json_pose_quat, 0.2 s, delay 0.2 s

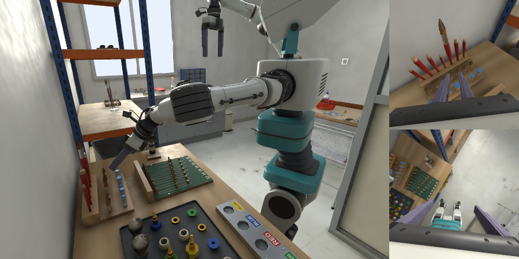R 440 -28 1338, 0 0 -100, 0 -100 0, 128. L 513 547 937, 51 44 -74, 65 -76 -1, 26. Base. Camera -148 869 1316, 59 -73 -34, -78 -62 -2
{"right": {"position": [0.440, -0.028, 1.338], "rotation": [0.000, -1.000, 0.000, 0.000], "gripper": 0.128}, "left": {"position": [0.513, 0.547, 0.937], "rotation": [0.129, -0.874, -0.321, -0.340], "gripper": 0.026}, "base": [0.000, 0.000, 0.000]}

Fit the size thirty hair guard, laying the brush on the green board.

{"left": {"position": [0.508, 0.540, 0.902], "rotation": [0.133, -0.867, -0.320, -0.358]}}
